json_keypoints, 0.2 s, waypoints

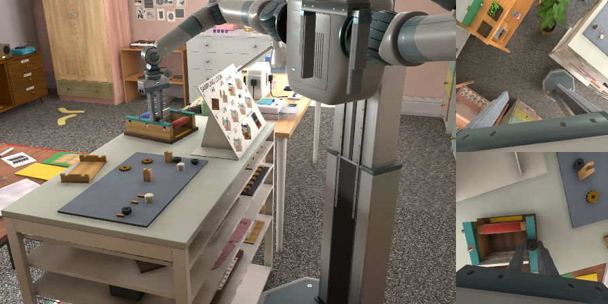R 377 -700 104, 0 1 -100, 94 34 1, 28. L 384 418 496, 0 0 -100, 0 -100 0, 128. Base. Camera 923 1087 698, -41 -83 -38, -89 45 -2
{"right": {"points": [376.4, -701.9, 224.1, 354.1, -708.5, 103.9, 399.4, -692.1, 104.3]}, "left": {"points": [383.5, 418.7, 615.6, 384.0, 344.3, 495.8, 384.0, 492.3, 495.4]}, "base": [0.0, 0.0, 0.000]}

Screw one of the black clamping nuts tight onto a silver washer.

{"right": {"points": [376.5, -701.7, 224.0, 367.1, -702.4, 104.0, 386.9, -697.8, 104.1]}, "left": {"points": [383.9, 418.9, 615.5, 384.3, 344.3, 495.9, 384.3, 492.3, 495.2]}, "base": [0.0, 0.2, 0.000]}
